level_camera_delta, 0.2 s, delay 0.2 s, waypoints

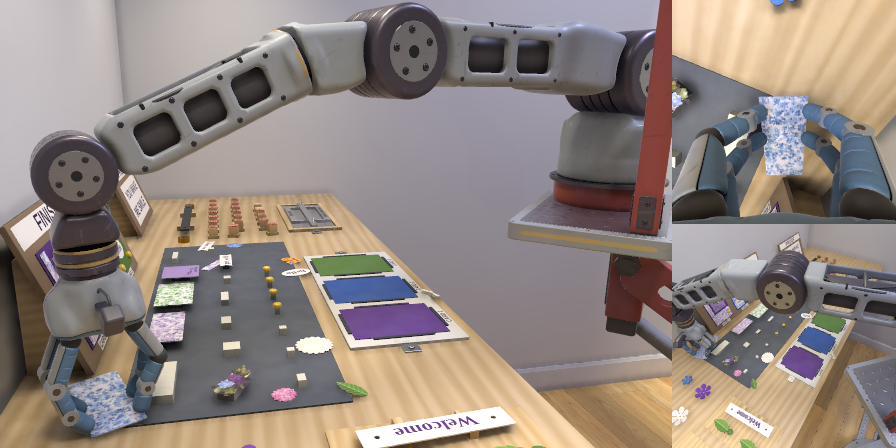R -242 338 556, 4 100 1, -81 4 -58, 38, tips 18 -26 146, 18 29 146, -18 28 146, -18 -29 146. Base. Camera 351, 0 24 97, 100 0 0

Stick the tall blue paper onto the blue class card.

R510479514500499500485t500506498i500490498m500491498r500509498 B500500500
